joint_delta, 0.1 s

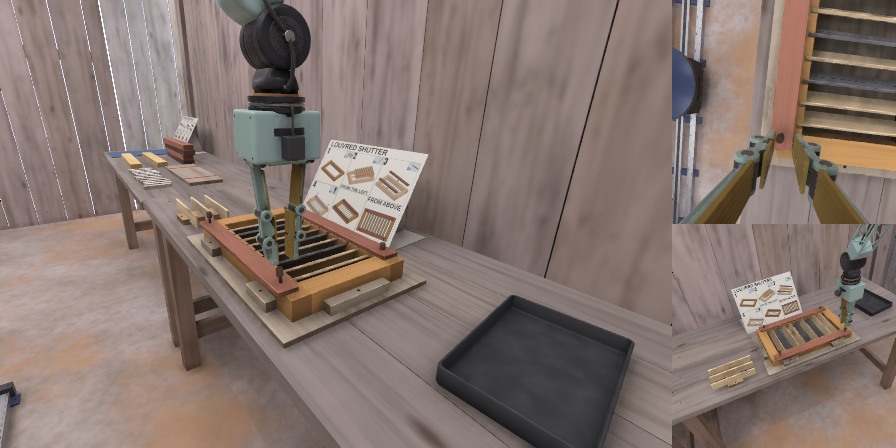R joints 5 43 104 0 33 -94, 800 -65 131, 0 0 -100, 100 -2 0, 28. Torso joints 195. Camera 526 -575 388, 58 74 -34, 79 -61 3

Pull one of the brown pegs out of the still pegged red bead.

R498509467500524572500
